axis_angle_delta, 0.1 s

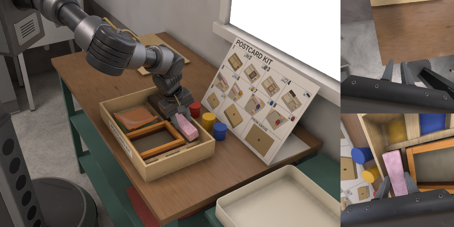R 109 -686 68, 21 -20 -96, -68 67 -29, 39. L 498 14 205, 11 -23 -97, -90 -43 0, 20. Base. Camera -880 -931 842, 78 23 -59, 28 -96 0

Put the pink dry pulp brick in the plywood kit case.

right position: 0.0 0.0 -0.8; rotation: -0.79 -0.53 -0.31 0.2; gripper: 2.6
left position: 0.0 0.1 0.0
base: 0.0 0.0 0.0
